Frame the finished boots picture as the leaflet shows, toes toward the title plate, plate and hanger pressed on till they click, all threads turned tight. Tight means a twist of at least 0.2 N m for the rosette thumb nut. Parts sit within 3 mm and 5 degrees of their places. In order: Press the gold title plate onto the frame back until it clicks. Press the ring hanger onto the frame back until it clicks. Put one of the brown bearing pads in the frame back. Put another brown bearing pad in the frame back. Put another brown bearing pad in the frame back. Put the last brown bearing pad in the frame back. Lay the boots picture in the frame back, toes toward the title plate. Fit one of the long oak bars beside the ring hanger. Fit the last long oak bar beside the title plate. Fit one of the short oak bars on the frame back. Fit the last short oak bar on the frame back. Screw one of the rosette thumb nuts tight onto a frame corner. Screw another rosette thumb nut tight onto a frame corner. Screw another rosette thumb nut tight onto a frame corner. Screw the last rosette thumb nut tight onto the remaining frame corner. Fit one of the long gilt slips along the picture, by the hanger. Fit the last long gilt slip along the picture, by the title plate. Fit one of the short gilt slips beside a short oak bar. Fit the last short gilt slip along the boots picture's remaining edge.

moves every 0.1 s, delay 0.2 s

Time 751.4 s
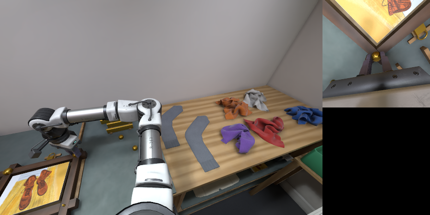C539 R398633324500600500406500535025e488577336

R501500500501562500500
R501500500501563500500e501499500
R501500500501563500500
R501500500501562500500
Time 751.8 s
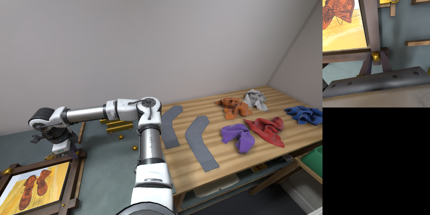C539 R398633324500600500468500595025e488575336

R501500500501562500500
R501500500501563499500
R501500500501563499500
R501500500501562499500e500498500
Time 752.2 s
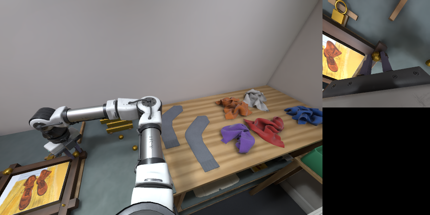C539 R398633325499600500555501584025e488574336

R501500500501562499500
R501500500501563499500
R501500500501563499500
R501500500500563499500
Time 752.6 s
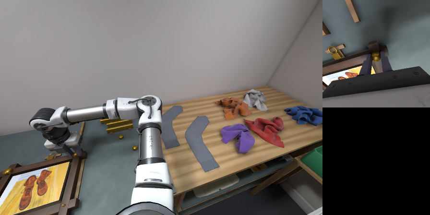C539 R398633325499600500600501509025e488573336

R501500500500562500500
R501500500500558500500
R500500500500538500500
hold
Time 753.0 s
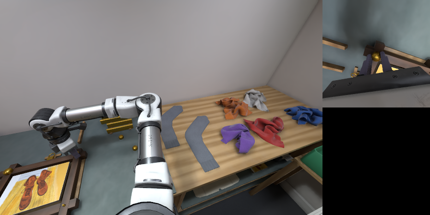C539 R398633325500600500569500428025e488571335

hold
R501500500500500500500
hold
R501500500500500500510
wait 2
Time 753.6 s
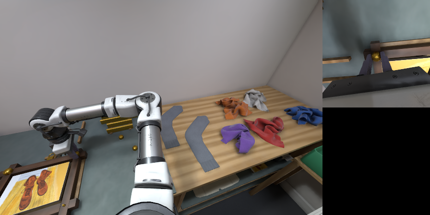C539 R398633325500600500541500409025e488569335

hold
hold
hold
R499500500500496500500
R499500500500475500500
